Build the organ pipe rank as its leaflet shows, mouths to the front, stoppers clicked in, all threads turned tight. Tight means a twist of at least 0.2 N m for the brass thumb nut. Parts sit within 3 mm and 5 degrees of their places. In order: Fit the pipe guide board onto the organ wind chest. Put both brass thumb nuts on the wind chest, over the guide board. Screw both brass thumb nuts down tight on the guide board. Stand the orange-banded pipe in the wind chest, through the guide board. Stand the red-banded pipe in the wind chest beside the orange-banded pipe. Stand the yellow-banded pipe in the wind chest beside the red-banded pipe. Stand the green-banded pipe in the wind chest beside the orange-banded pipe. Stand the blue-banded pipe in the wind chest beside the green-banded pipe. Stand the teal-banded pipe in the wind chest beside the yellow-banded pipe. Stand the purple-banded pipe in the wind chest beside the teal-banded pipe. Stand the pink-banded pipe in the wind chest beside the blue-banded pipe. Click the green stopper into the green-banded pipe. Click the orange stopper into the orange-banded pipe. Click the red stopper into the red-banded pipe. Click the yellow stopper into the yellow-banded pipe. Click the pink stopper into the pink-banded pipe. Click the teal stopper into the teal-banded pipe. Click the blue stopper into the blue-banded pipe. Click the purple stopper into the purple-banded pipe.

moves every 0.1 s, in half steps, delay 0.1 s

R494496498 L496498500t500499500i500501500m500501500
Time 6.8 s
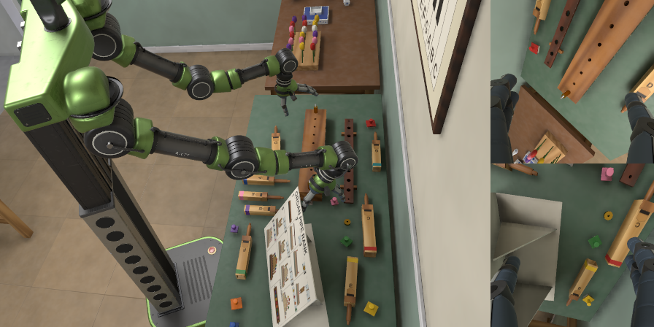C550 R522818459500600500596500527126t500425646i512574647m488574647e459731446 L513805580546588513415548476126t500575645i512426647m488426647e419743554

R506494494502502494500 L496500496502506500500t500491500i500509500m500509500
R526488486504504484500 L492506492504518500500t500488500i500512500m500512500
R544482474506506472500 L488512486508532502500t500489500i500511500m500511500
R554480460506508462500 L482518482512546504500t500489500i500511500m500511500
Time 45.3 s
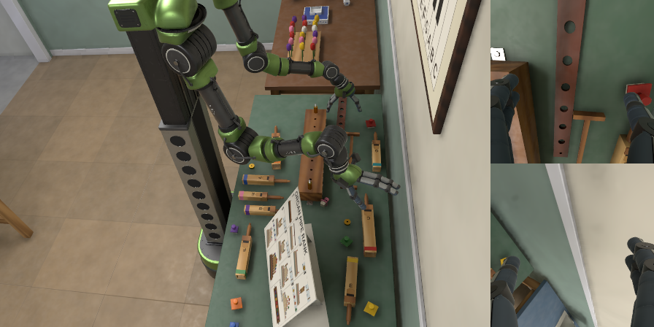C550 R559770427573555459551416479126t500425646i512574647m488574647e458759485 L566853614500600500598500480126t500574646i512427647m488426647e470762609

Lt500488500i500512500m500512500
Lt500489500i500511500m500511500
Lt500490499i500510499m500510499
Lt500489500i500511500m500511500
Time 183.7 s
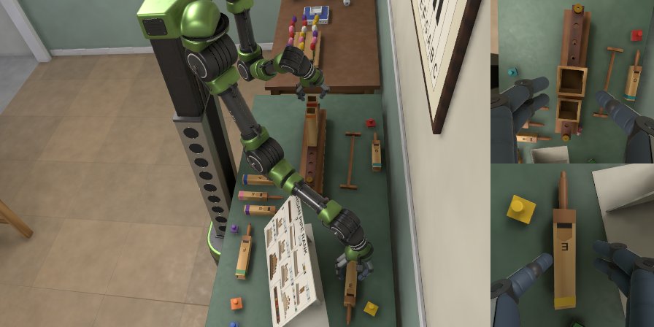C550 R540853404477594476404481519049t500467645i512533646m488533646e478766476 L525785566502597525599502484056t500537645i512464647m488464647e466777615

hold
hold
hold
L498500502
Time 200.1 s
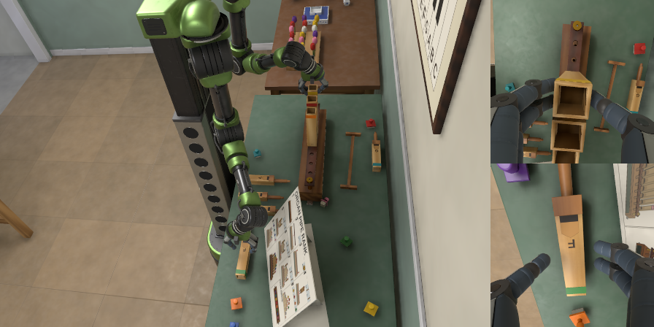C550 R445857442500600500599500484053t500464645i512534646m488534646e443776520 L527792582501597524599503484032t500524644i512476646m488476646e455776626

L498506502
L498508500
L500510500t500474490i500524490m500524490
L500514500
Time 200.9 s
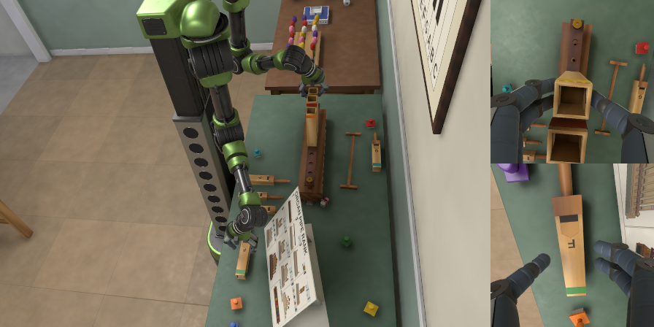C550 R445857442500600500599500484053t500464645i512534646m488534646e443776520 L528797582501597524599503484032t500525644i512476646m488476646e453776628

L498530500
L498528500
L498522500
L498518502
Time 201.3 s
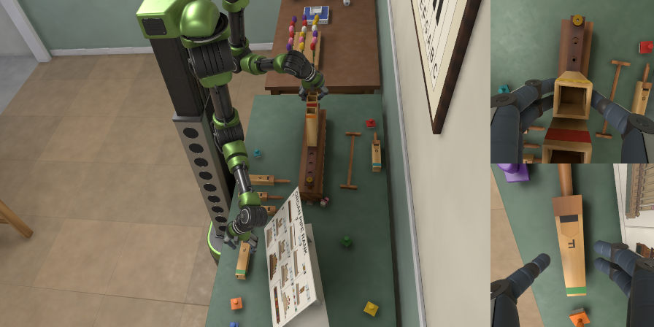C550 R445857442500600500599500484053t500464645i512534646m488534646e443776520 L527803582501597524599503484032t500525644i512476646m488476646e452775630

hold
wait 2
L498500500
hold
hold
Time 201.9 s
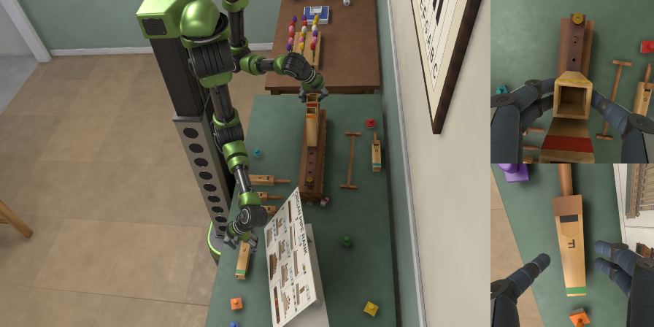C550 R445857442500600500599500484053t500464645i512534646m488534646e443776520 L527804582501597524599503484032t500525644i512476646m488476646e451775630

hold
R498518502
R498536502 Lt500479493i500519493m500519494
R498546502 Lt500493498i500507498m500507498
R498544502 Lt500501500i500499500m500499500
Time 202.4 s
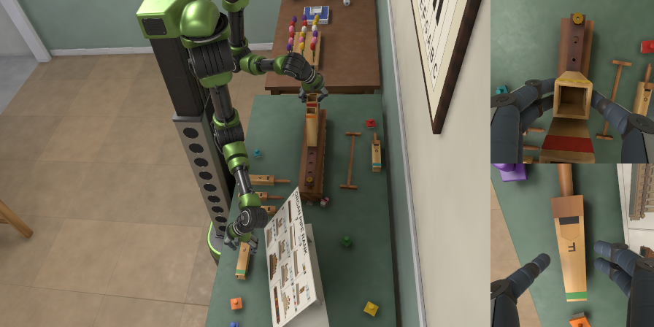C550 R444861443500600500599500484053t500464645i512534646m488534646e444777519 L527804582501597524599503484032t500525644i512476646m488476646e451775630

R500536502 Lt500502500i500498500m500498500
R498530502t500504500i500496500m500496500 Lt500503500i500497500m500497500
R500522502t500512500i500489500m500489500 Lt500503500i500496500m500496500
R498516502t500512500i500489500m500489500 Lt500507500i500493500m500493500
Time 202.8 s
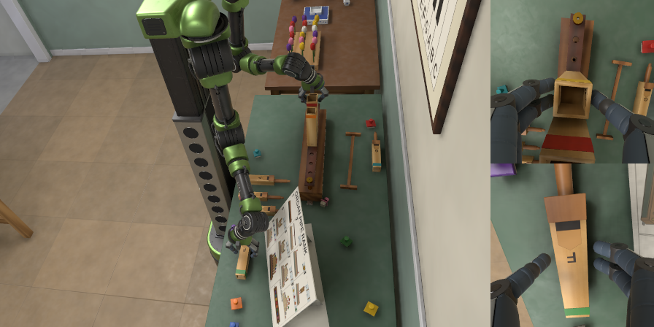C550 R444867443500600500599500484050t500466645i512533646m488533646e444777517 L527804582501597524599503484038t500528645i512473646m488473646e451775630

Rt500503499i500498500m500498500
Rt500512496i500491498m500491498 Lt500505501i500496501
Rt500523491i500482495m500483495 L500494500
Rt500531486i500475491m500475491 L500486498
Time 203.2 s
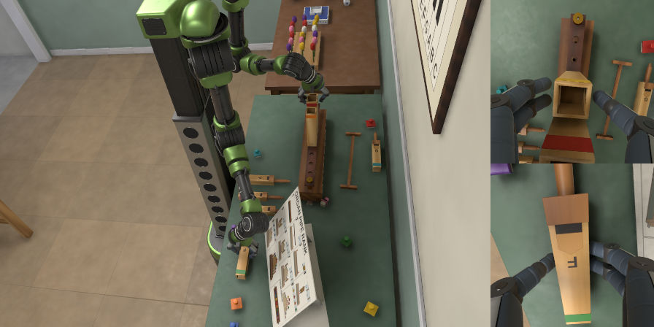C550 R444868443500600500599500484031t500477644i512525646m488525646e444777516 L527804582501597524599503484051t500535645i512466647m488467646e451775630

L499472494m500499500
Ri500475491m500475491 L499462492
L498450488
R500498500t500527488 L496438487502502500500t500501500i500499500m500499500
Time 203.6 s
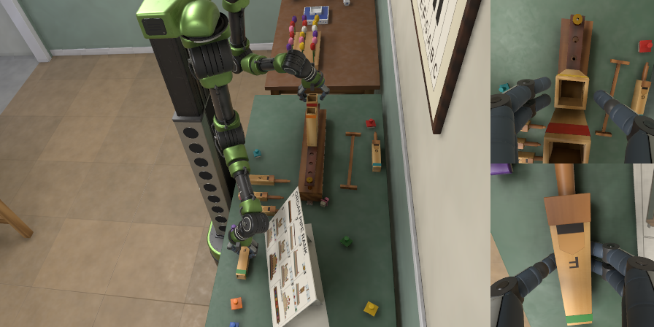C550 R444868443500600500599500484029t500478643i512524646m488524646e444777516 L527799581501597524599503484052t500535645i512466647m488466646e454776628

R500492500 L486414480515500493500
R500486500 L481396471528500485500
R498476500 L496398440521502480500
R502464500500498500500 L521414409503506481500
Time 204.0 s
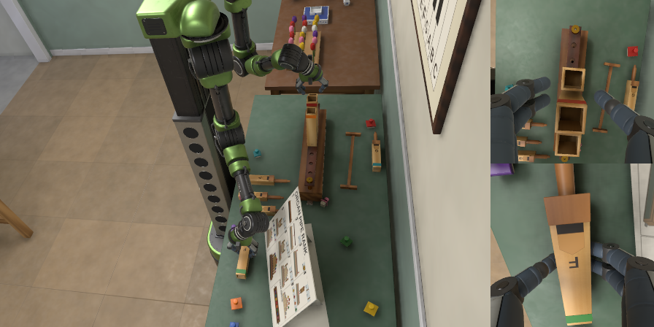C550 R445867443500600500599500484029t500478643i512524646m488524646e444777517 L526785577506594532599499483053t500536645i512466647m488466646e459777623

R523434492493488507500 L541432385483508493500
R548406484486474515500 L552442377472510501500
R567386476481464519500 L554444375469512507500
R573378475479460520500 L554446375469510507500
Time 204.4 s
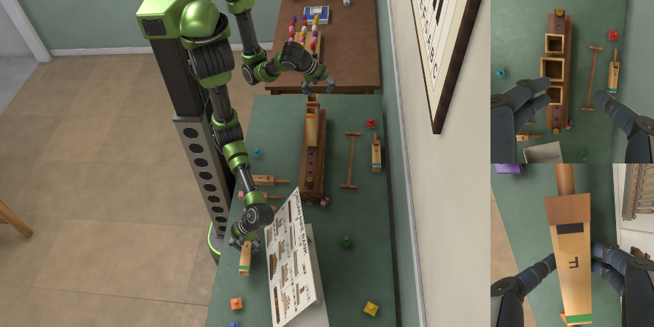C550 R451853440494600493600506495029t500478643i512524646m488524646e441776520 L534772555512597522597493478053t500536645i512466647m488466646e474776602

R571376478477458518500 L550444374471510507500
R572376480475458519500 L541442371472508505500
R572376484475456519500 L528442369476508500500
R573376488475456519500 L518444367481506497500
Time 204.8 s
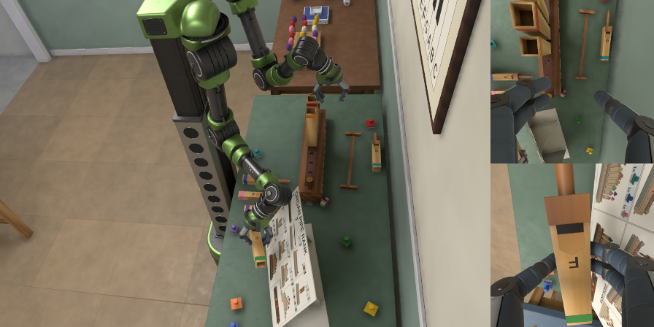C550 R461835436486597479597517515029t500478643i512524646m488524646e437776521 L541764536509599508597493475053t500536645i512466647m488466646e483771589

R576376493473456519500 L511450372485504494500
R577378499473456519500 L506458383487504494500
R581382511470454517500 L500478403
R583386522468454516500 L495496424491504497500
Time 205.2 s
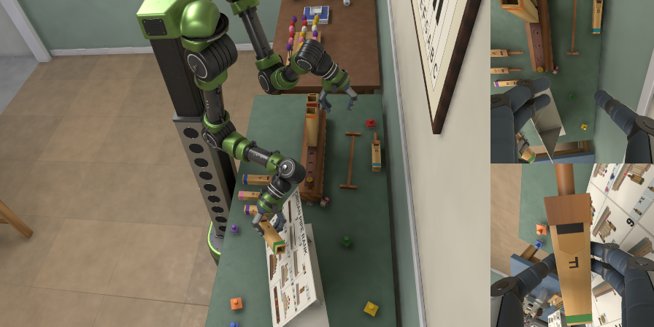C550 R474814434483591461588531535029t500478643i512524646m488524646e434776519 L543756514511599499596489473053t500536645i512466647m488466646e489764574

R586394540465452510500 L494506454
R583404557464450502500
R576422574466450490500 L497500496
R564438589470450479500
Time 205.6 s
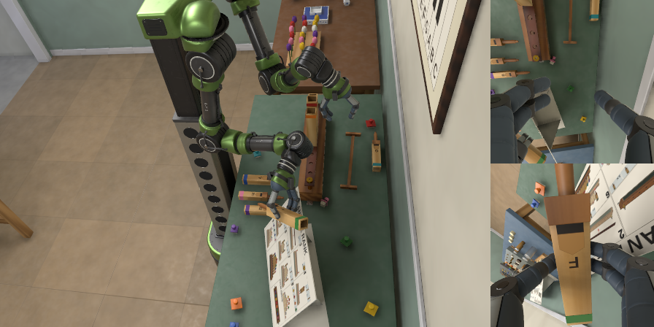C550 R489797440493580440574544550029t500478643i512524646m488524646e429775515 L543757506512599497595488472053t500536645i512466647m488466646e489761570

R551456599476450468500
R540466603481450461500
R534474604488450455500
R534476604496450454500
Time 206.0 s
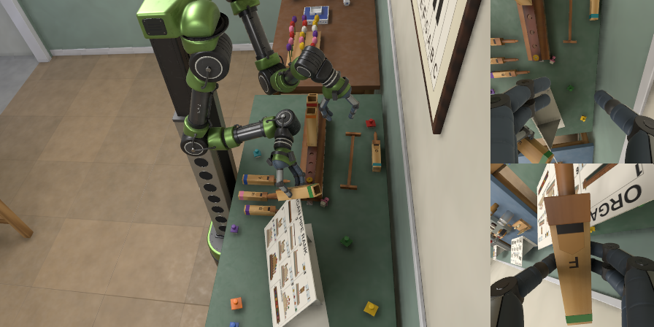C550 R498789456524569432565540564029t500478643i512524646m488524646e413771510 L543757506512599496595487472053t500536645i512466647m488466646e489761569

R546476606500450455500
R563478605501452457500
R582488602496456454500
R595498595494460450500
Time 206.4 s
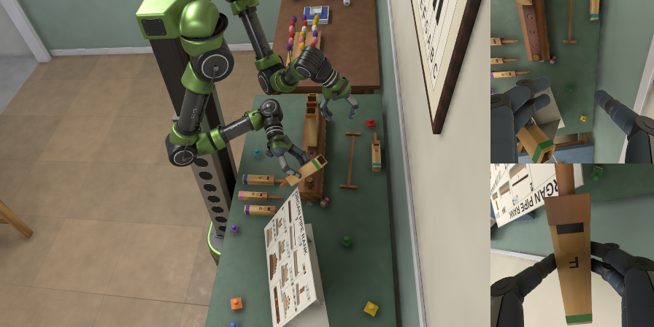C550 R508785473558557442554526580029t500478643i512524646m488524646e403766495 L543757505512599496595487472053t500536645i512466647m488466646e489761570

R602512586493464444500
R601524578494466440500
R600534576495466438500
R600538576497466438500
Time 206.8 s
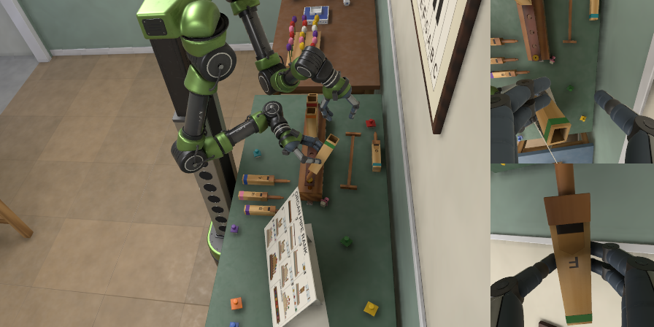C550 R525786487583532455543514589029t500478643i512524646m488524646e410768488 L543757506512599496595487472053t500536645i512466647m488466646e489761570

R594532575498468441500
R585522571499472447500
R563508560499476456500
R543498548500482464500
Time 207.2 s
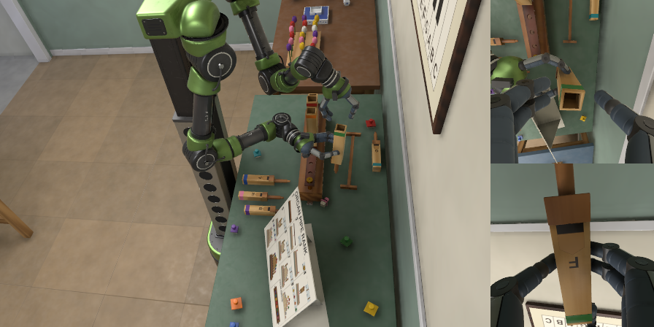C550 R541790499595501470530503595029t500478643i512524646m488524646e418772492 L543757506512599496595487472053t500536645i512466647m488466646e489761570

R521496531500488476500
hold
Rt500527489i500474490
hold
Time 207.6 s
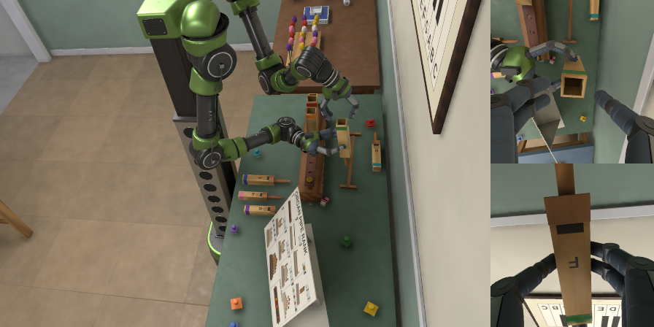C550 R546790504596487476524500597029t500478643i512524646m488524646e423774494 L543757506512599496595487472053t500536645i512466647m488466646e489761569

R498498502
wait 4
R499498504 L497498505
hold
R499498504
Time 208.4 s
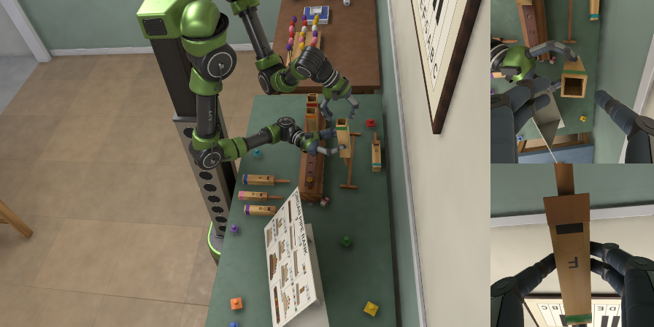C550 R546790504596488476524500597029t500477644i512524646m488524646e424774494 L543757506512599496595487472053t500536645i512466647m488466646e489761570

hold
L498498502
hold
L500508502
L502526500500498500500
L504540499
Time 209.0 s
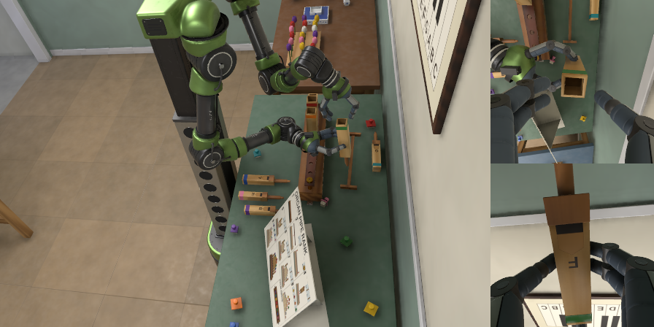C550 R546790504596488476524500597029t500477644i512524646m488524646e424774494 L543758506512599496595487472053t500536645i512466647m488466646e489761570

L506544499
L504540501502498500500
L504532501
L502524502t500492500i500509500m500508500
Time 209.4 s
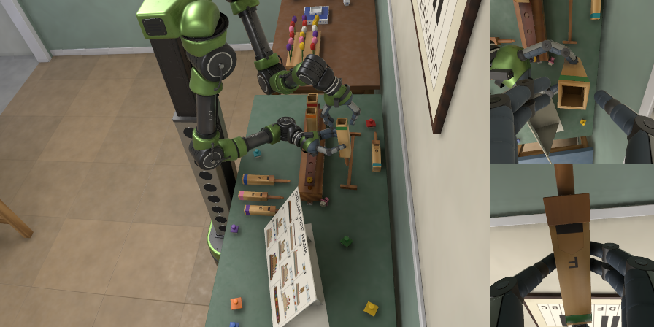C550 R546790504596488476524500597029t500477644i512524646m488524646e424774494 L544765505512599498596488473053t500536645i512466647m488466646e488763573

L500518500t500488500i500512500m500512500
Lt500488500i500512500
L498504502t500492498i500506498m500506499
Lt500482493i500514495m500514496
